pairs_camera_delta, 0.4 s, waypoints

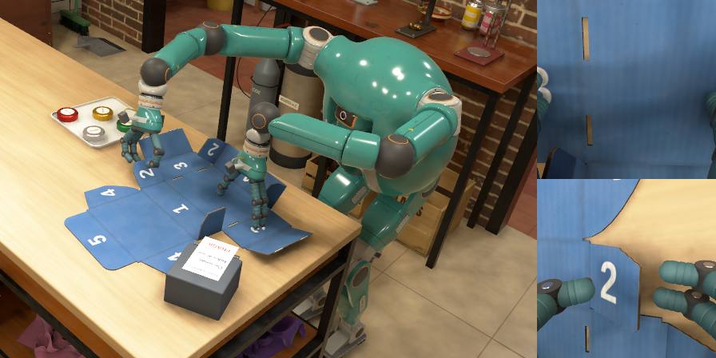R -320 -33 1591, -19 97 15, -74 -24 63, 44, tips 0 -32 130, 12 31 130, -12 27 132. L -70 65 1541, -27 87 42, -66 -48 58, 126, tips 0 75 145, 12 -74 146, -12 -73 147. Base. Camera 1716, 15 -83 -54

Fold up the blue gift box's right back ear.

R: position x=-3 y=+7 z=+6 rotation rx=+0.0 ry=+0.1 rz=+0.1 grip=+1 thumb thumb_x=+0 thumb_y=+0 thumb_z=+0 index index_x=+0 index_y=+0 index_z=+0 middle middle_x=+0 middle_y=+3 middle_z=+0 | L: position x=-1 y=+7 z=+4 rotation rx=+0.3 ry=+0.3 rz=+0.2 grip=-9 thumb thumb_x=+0 thumb_y=-4 thumb_z=+2 index index_x=+0 index_y=+0 index_z=+0 middle middle_x=+0 middle_y=+16 middle_z=+4 | base forward=+0 left=+0 turn_left=+0.0
